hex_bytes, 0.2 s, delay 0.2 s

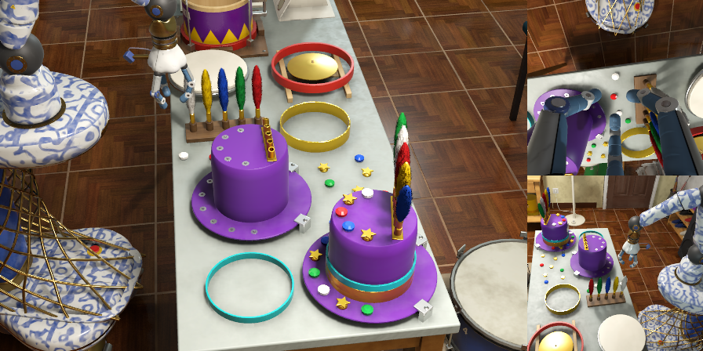R -251 1066 1600, 0 100 0, 52 0 85, 42, tips 0 -31 147, 24 14 147, -24 14 147. Base. Camera 1260, -1 64 77, 100 2 0

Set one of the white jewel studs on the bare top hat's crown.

7CC80D97C7FE7F0889C9C8008267FF8018027FA7FF8027FA800800800
